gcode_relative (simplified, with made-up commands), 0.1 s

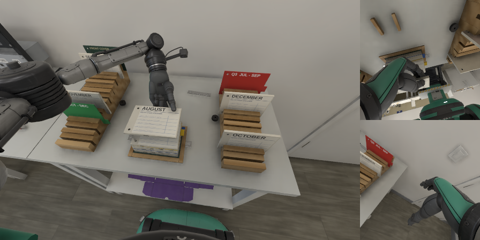R 404 -404 258, 1 1 -100, 100 0 1, 96, tips 15 -12 123, 21 106 124, 4 106 125, -13 107 122, -28 104 102. L 430 79 123, -89 -45 1, 6 -11 99, 2, tips 15 -39 124, 24 -55 126, 6 -57 125, -10 -43 56, -22 -42 51. Base. Head 8 45. Camera 143 11 465, 59 10 -80, 14 -99 -2

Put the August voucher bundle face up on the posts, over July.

T2 G91 G1 X0.2 Y-0.2 Z-3.5 A0.0 B0.0 C0.5 S0.0
